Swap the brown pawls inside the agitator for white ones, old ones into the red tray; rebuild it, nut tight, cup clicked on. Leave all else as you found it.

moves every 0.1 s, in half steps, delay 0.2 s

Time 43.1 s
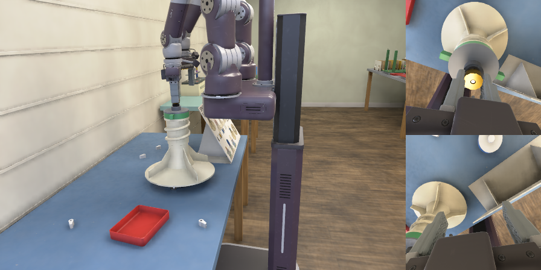C517 R478548605500600500562500579094e520437590 L471552546501600501470500595029e497440513

L500496498498378502500
L500496498498378502500
L500496498498378500500
L500496498498378500500
L500498500498378500500
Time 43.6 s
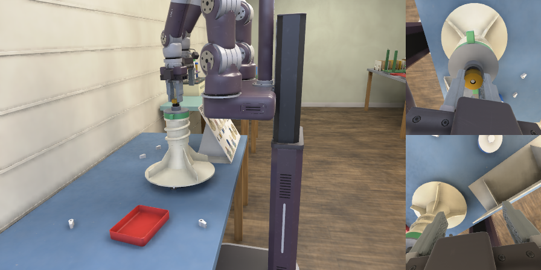C517 R478548605500600500562500579094e520437590 L471552546500600500404500527029e497440512

L500500500498410502500
L502500500500458502500
L502500498500490500500
hold
R500500500500500500460
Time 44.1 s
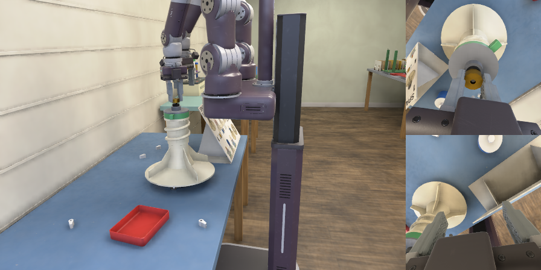C517 R478548605500600500562500579094e520437590 L471552546500600500407500464029e498440512

R500500500500500500460 L500486500
R502498498500500500466 L500466498
R500498492 L499464484500506500500
R499498482 L497482464500514500500
R497500472500498500500 L495508442500526500500
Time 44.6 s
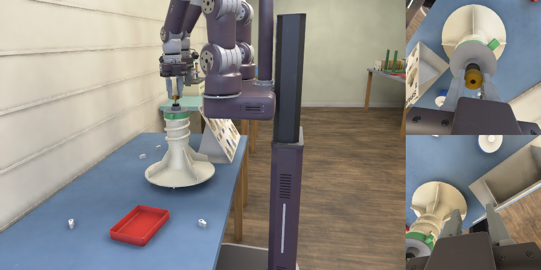C517 R478548604500600500562500579042e520437590 L471547545500600500406500466029e500438508

R498500466 L494534426500534500500
R496498458498496500500 L492558416498542500500
R495498452498496500500 L491576412498548500500
R493498444500496500500e500502492 L494588414500552500500e427530514
R494498436500496500500e504502481 L494596418500552500500e411544513
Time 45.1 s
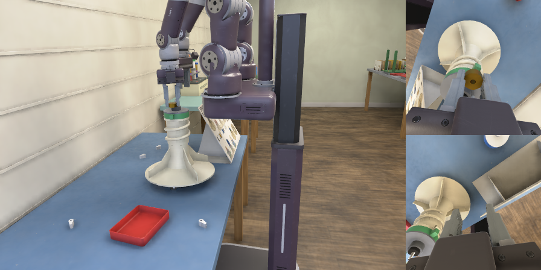C517 R477547595500600500560500580042e521437587 L469558526501600501400501498029e496440505

R493498430498494500500e504500489 L493600422498550502500e414566500
R494498428e500500490 L494602428498550502500e426582484
R494496426498496500500 L497604431500550502500
R493498424498494500500 L495604434502550500500e423598460
R492498424498494500500 L494600438500546500500
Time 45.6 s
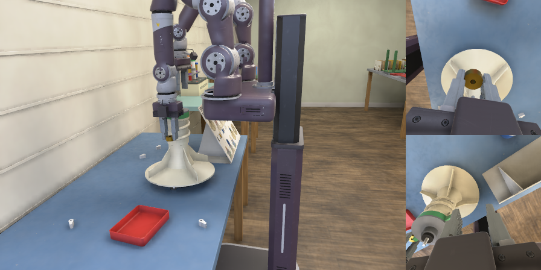C517 R475547577500600501556499583042e521437582 L467585506500600500409500542029e472459504

R492498424498494500500 L491598445498542502500
R492498426 L496596458498534502500
R494498426496496499500 L498592470498524502500
R495500430496494499500 L500584480498516502500
R495504434 L501578485500512502500
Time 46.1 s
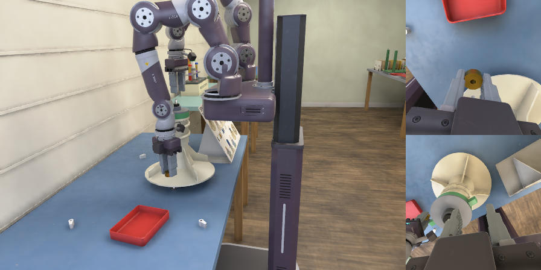C517 R473547558500600501552499585042e518438575 L465611492501600500428500570029e457485492

R496514446498496500500 L500572492
R496528460 L502566498
R498536478 L502554500
R498536492 L502538502
R500528498 L502526502
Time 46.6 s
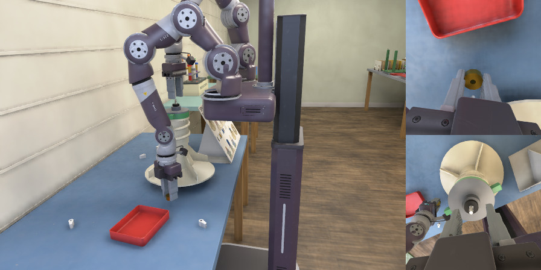C517 R472552545500600501550499587042e512442568 L465630490500600500432500573029e452504489

R502522500 L500518502
R502514500 L500510500
hold
hold
L500498500
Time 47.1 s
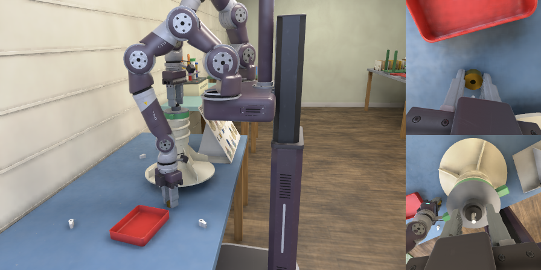C517 R472557545500600500550500587042e509444566 L465634490500600500432500573029e452509489

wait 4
R500500500500500500460 L502500500500500500527
R500500500500500500460
R502500502500500500475
R502500502
R502490502 L500492502
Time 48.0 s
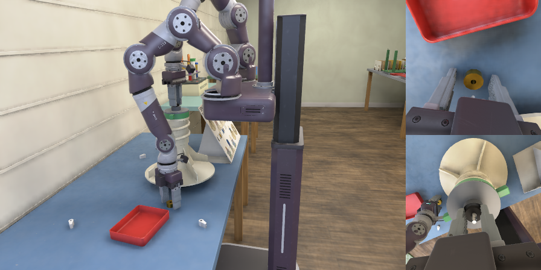C517 R472557545500600500550500587025e509444566 L465634490500600500432500573056e452509489

R500470500 L500476502
R497454505500494500500 L500454502500502500500
R489452516500484500500 L499434506
R473466532500470500500 L496418513500504500500
R456494549502452502500 L494408523500506500500
R447528561502432502500 L492402534500508498500
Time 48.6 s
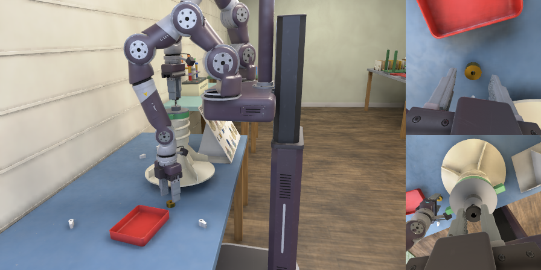C517 R470548547500600499543501590025e513441571 L465623491500600500433500574056e454495491

R434552572502412502500 L490398541500508498500
R431574576502396502500 L488394545500510498500
R435594574502390502500e447530510 L487394547500510498500e552394539
R445608564503388504500e410572517 L487396547500510500500e557400530
R453620552503392504500e447542508 L489396547500510500500e557406524
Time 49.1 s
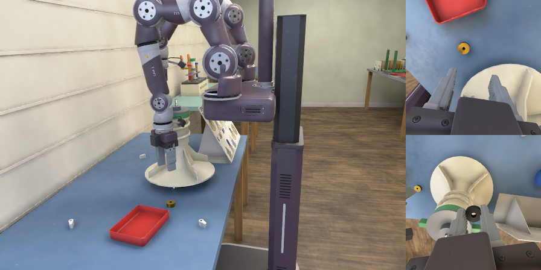C517 R455560563501600499470501595025e495450575 L462596501500600500439500579056e466466502

R462626544503394504500 L491396549500512498500
R466632537502398502500 L496402556500512498500
R470632534500400502500 L503406567500512498500
R472632534501398504500 L508412576500512498500
R473628532501404504500 L520426584502514498500
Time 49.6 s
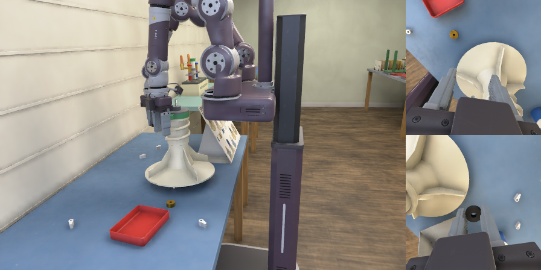C517 R443591575502600500405502530025e474476579 L460569515499600500447500585056e485445506

R477626527501412504500e448610516 L530442590502514498500e533486504
R482616522501428504500 L535458587502512498500
R489602516501452504500 L537476578502508498500
R496580509501474504500 L535496565502506498500
R500556502 L528516550502506498500
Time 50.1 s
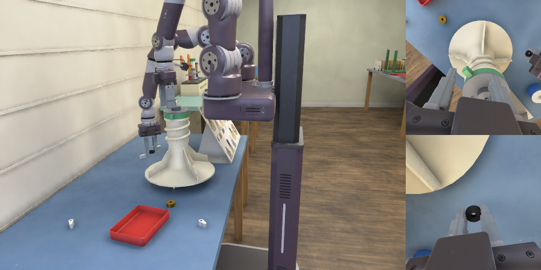C517 R437623582501600499410501456025e463503583 L466553536499600499457500590056e497440509

R502538500500496502500 L521530533
R502526500 L511536516
R500516500 L505530505
hold
hold
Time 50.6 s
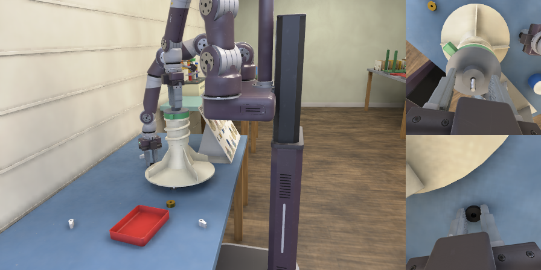C517 R437635583500600500414500449025e462513583 L471559546500600499459501591056e494444517

L500500500
hold
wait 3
L500498502
hold
hold
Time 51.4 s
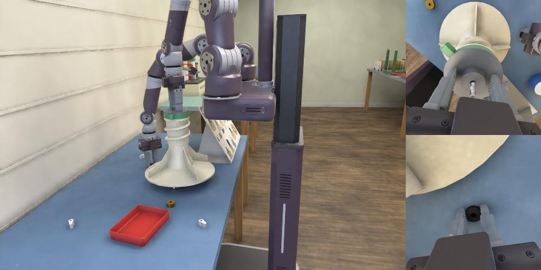C517 R437635583500600500414500449025e462513583 L471560546500600500459500591056e494444517

L500500500
R500500500500500500500
hold
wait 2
R502500500500500500517 L502500500500500500460
L500500500500500500460
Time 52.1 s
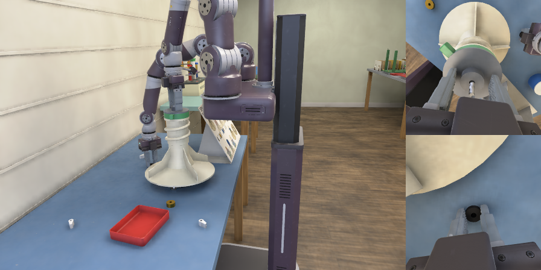C517 R437635583500600500414500449025e462513583 L471560546500600500459500591056e494444517

L500500500500500500460
L500500500500500500490
L500498500500500500490
R500488500 L500486500500500500490
R502472500500502500500 L500466500
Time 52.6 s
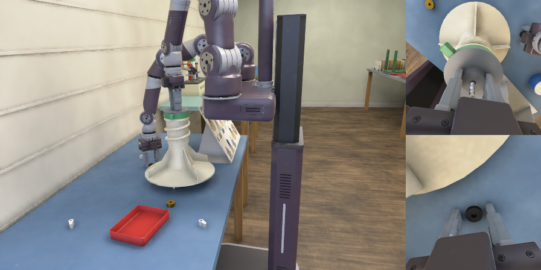C517 R437635583500600500414500449042e462513583 L471560546500600500459500591037e494444517

R504450499500512500500 L500450500
R508432500500526500500 L500444500
R515418501500548500500 L495444493
R522410500500572500500 L486450482
R528410499500590498500 L472468463498502502500
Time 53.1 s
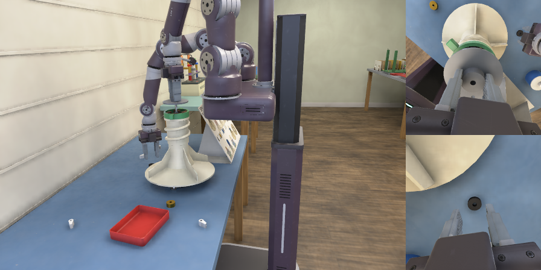C517 R438621583499600500406499467042e464498583 L471548546501600500459500591037e499439509

R530414498500600498500 L463490446498504500500
R531418500498602498500 L452514432500506500500e480500490
R531420500498602498500e521456502 L444536421500506500500e459504498
R531420500497602496500 L444560419498506502500
R530418498498602498500 L446580423498508502500
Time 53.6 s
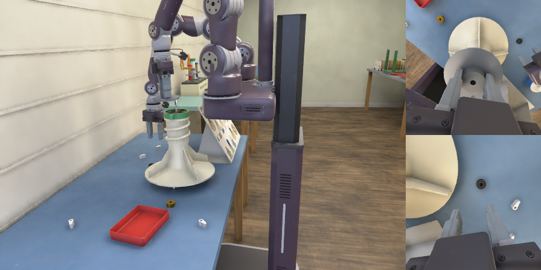C517 R445598583499600500414499551042e472476583 L460548531501600501463499593037e496438504

R530420498500600498500 L457596433498508502500
R532424496499600496500 L465606446498506502500
R533428492498602498500 L471614455498506502500
R534434487498602498500 L474618462498508502500
R537440483498600498500 L477620466499508504500
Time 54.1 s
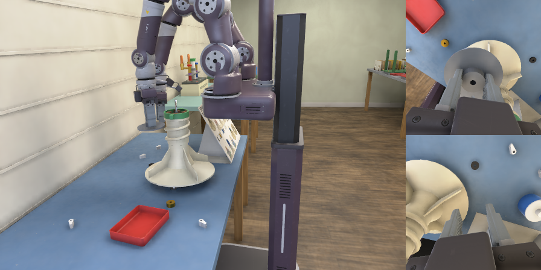C517 R453578582499600500488500599042e485458583 L448573515502600501468500595037e472452506

R539444478498600498500 L479618465499506504500
R541450472498602498500 L479618465500506502500
R541456468497602496500 L479618467500506502500
R543462461497602496500 L480616469500506502500
R546468454498602498500 L483610475
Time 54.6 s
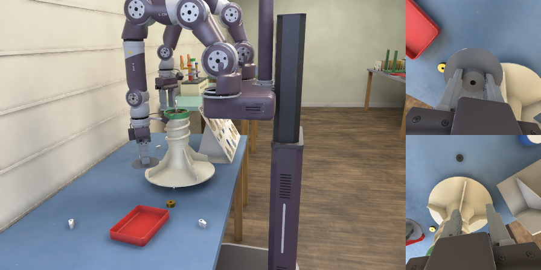C517 R463564576499600500572501570042e499447580 L442605506501600500474501597037e450479504

R547478450498598498500 L488594482500504502500
R547488448498592498500 L494580491
R540504454498576498500 L497560496
R532522463498558498500e506502487 L500542498e454540505
R520534478498536498500 L500526500
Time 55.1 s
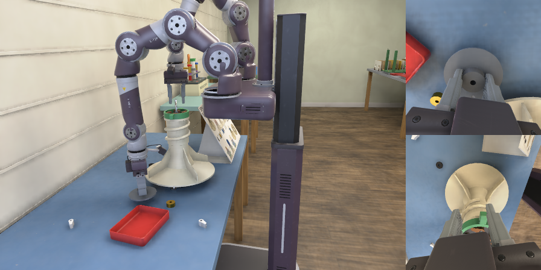C517 R474560564499600500600501494042e508442575 L439629501501600500477500597037e444502500

R508538490 L502520500
R504526497 L500510500
hold
hold
L500500500
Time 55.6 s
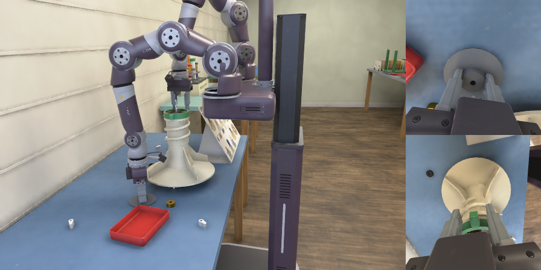C517 R476566561500600500598500478042e505446572 L438633501500600500477500597036e439506501

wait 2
R502500500
hold
R502500500500500500460 L502500500500500500520
R500500500500500500460
R500500500500500500460
hold
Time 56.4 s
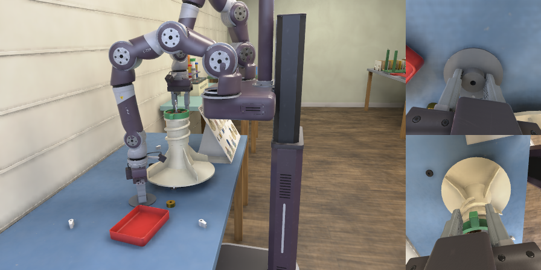C517 R476567561500600500598500478013e505446572 L438633501500600500477500597056e439506501

hold
hold
R502488500 L502492502
R502468502 L504480501
R502450502 L504462501500502500500
R502440502 L504446501500504500500
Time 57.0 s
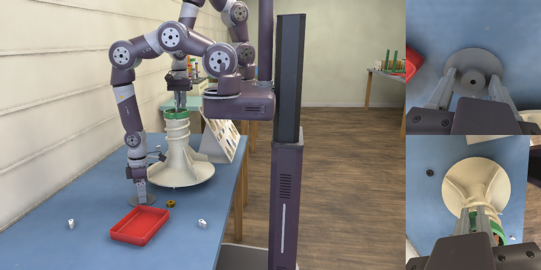C517 R476564561500600500598500478013e507445572 L438631501500600500477500597056e439504501

R502436508500498500500 L509430504500512500500
R500432520500492500500 L516420509500524500500
R497442539502486500500 L525414514500540500500
R495466558502480500500 L534410518500554500500
R490492575502470500500 L539410521500562498500
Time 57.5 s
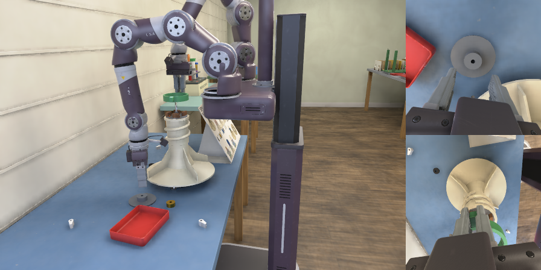C517 R475547567500600499599500486013e520438578 L442610504499600500499500600056e444486502

R483510591502460500500 L541408523500566498500
R476534598502452500500 L541408525500568498500
R467560602502442502500e465512517 L541408525500570498500e560410517
R459584593504436501500e408544540 L542410527500570498500e572414513
R454602576504438501500 L543412531500572498500e589418509
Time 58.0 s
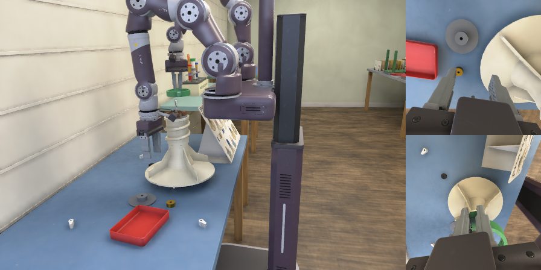C517 R470553588500600498598500522013e513441586 L452588509499600500551500586056e458462507

R451614554502440502500 L540414537500574498500e595426508
R452622538502442502500 L541418545500576498500e596436504
R452624528503446504500 L537424556500578498500
R452626524501448504500 L535432567500580498500
R452626524500448502500 L533440577501580496500
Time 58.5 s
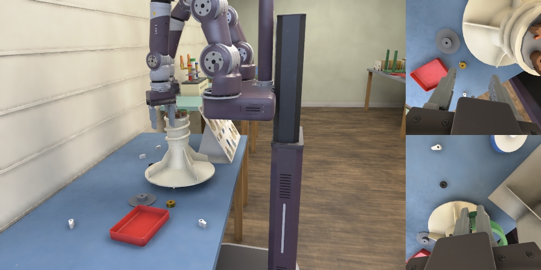C517 R457582601501600500573499569013e485461596 L462566520499600500593501536056e483443509

R452626524500448502500 L528450584501578496500
R455624521501450504500 L522460583502572498500
R459622518501454504500 L519472578502562498500
R468610514500464502500 L514482571502550498500
R479596508502476502500 L510490561502542498500
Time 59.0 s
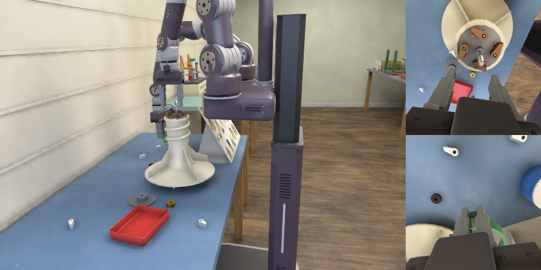C517 R445615607501600499535500594013e469492601 L469554541499600499596501471056e495439513

R491576504502488502500 L508504551502534498500
R498554500500494502500 L508522541502528498500
R500534500 L508534529502520500500
R500524500 L503534516502510500500
R502514500 L501526504502504500500
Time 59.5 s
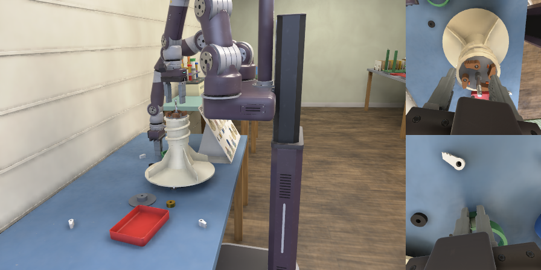C517 R442633608500600500524500597013e466510602 L471557553500600499583500445056e493442521

hold
L502502500
hold
hold
L500510500500498500486
L502522500
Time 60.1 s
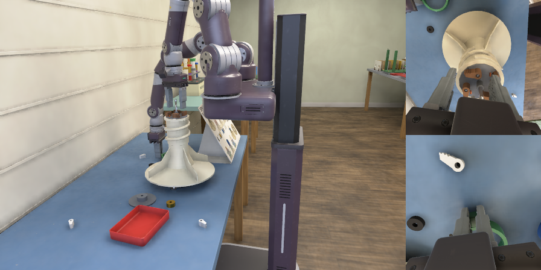C517 R442634608501600499524500597013e466512603 L471560554500600500582500443056e491444524

L502526500
L502522500
L500514500
hold
hold
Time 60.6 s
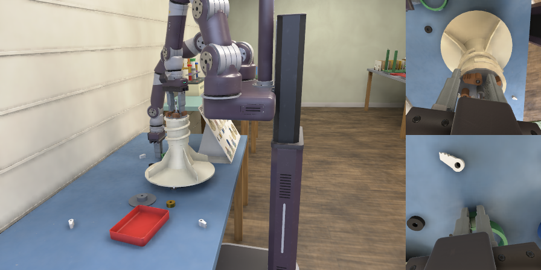C517 R442634608501600499524500597013e466512602 L471565554500600500583500444043e489446527

R500500500500500500500
hold
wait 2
R502500500500500500519 L500500500500500502460
L500500500500500502460
L500502500500500502460
